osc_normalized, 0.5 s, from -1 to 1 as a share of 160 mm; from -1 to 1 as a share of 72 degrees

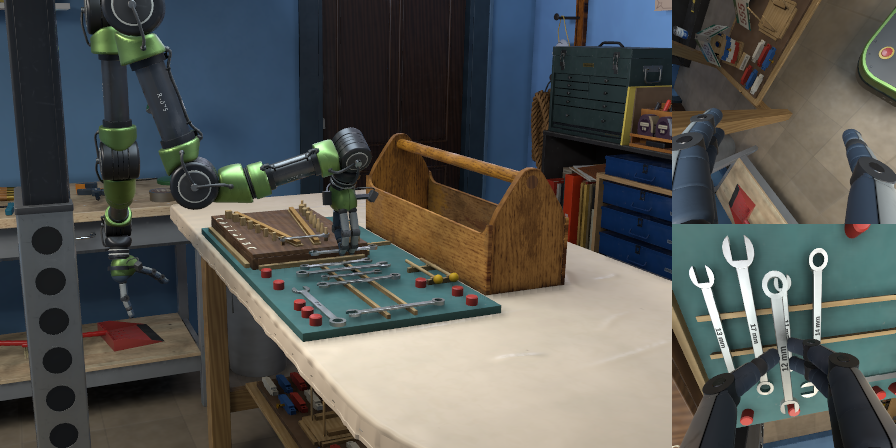R 517 -268 1043, 1 -12 -99, 0 -99 12, 6, tips 0 -12 145, 12 10 147, -12 11 146. L 161 451 745, 54 2 -84, -74 -47 -49, 126, tips 0 75 145, 12 -74 147, -12 -74 147. Base. Camera -150 -1919 1528, 35 91 -23, 93 -36 0

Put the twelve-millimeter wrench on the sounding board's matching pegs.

[-0.068, 0.728, 0.079, 0.003, 0.003, 0.000, 1.00, 0.000, 0.000, 0.000, 0.000, 0.000, 0.000, 0.000, 0.000, 0.000, 0.000, 0.000, 0.000, 0.000, 0.000, 0.000, -1.00, 0.000, 0.000, 0.000, 0.000, 0.000, 0.000, 0.000, 0.000, 0.000, 0.000, 0.000, 0.000]
